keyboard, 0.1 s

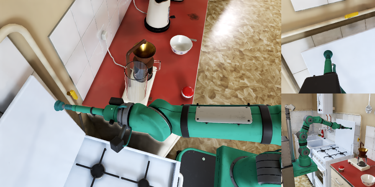R -231 507 238, -94 24 23, 20 96 -18, 40. Camera 900, 2 87 49, 100 -3 0

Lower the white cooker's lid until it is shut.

> a10 f2 w3 i2 j1 x40
